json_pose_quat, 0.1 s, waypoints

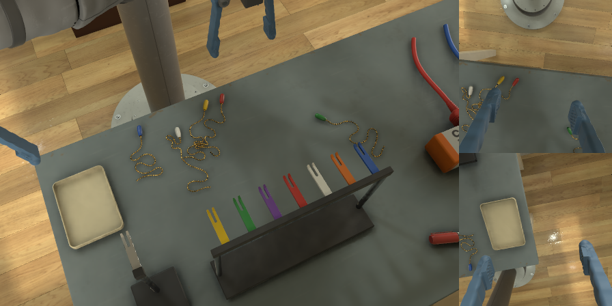R 460 -530 194, 0 0 -100, -30 -96 0, 124. L 489 -52 152, 0 0 -100, 32 95 0, 100. Camera 882 -420 732, -35 30 -89, 66 76 0
{"right": {"position": [0.460, -0.530, 0.194], "rotation": [0.001, 0.989, -0.149, 0.000], "gripper": 0.124}, "left": {"position": [0.489, -0.052, 0.152], "rotation": [0.000, 0.162, 0.987, 0.000], "gripper": 0.100}}

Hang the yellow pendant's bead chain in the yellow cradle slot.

{"right": {"position": [0.460, -0.584, 0.248], "rotation": [0.001, 0.982, -0.190, 0.000]}, "left": {"position": [0.482, -0.100, 0.088], "rotation": [-0.001, 0.316, 0.949, 0.000], "gripper": 0.044}}
